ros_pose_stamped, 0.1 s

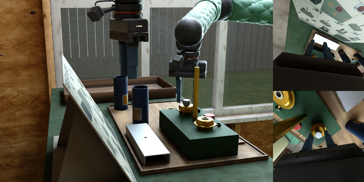R 727 240 118, 0 1 -100, 100 -8 0, 38. L 852 512 251, 0 0 -100, 61 -79 0, 29. Camera 690 1215 388, 19 -95 -24, -98 -20 -1
right_pose: {position: {x: 0.7268, y: 0.2396, z: 0.1179}, orientation: {x: -0.734, y: -0.679, z: -0.003, w: 0.003}}
right_gripper: {position: 0.0376}
left_pose: {position: {x: 0.8516, y: 0.5116, z: 0.2515}, orientation: {x: 0.947, y: 0.322, z: -0.001, w: 0.002}}
left_gripper: {position: 0.0293}

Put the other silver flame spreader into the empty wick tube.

right_pose: {position: {x: 0.7273, y: 0.2353, z: 0.1342}, orientation: {x: -0.734, y: -0.679, z: -0.003, w: 0.003}}
left_pose: {position: {x: 0.8515, y: 0.5117, z: 0.2515}, orientation: {x: 0.947, y: 0.322, z: -0.001, w: 0.002}}
